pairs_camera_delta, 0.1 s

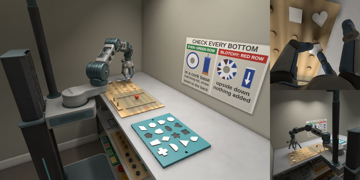R -64 -129 1504, 1 92 39, 99 4 -13, 21, tips 0 -19 157, 98 0 156, 0 21 158, -98 0 155. Base. Camera 558, -1 -92 -40

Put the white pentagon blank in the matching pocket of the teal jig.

position x=+8 y=+4 z=-47 rotation rx=+0.0 ry=+0.0 rz=+0.1 grip=-15 thumb thumb_x=+0 thumb_y=+10 thumb_z=-5 index index_x=+0 index_y=+0 index_z=+0 middle middle_x=+0 middle_y=-17 middle_z=-9 ring ring_x=+0 ring_y=+0 ring_z=+0 | base forward=+0 left=+0 turn_left=+0.0
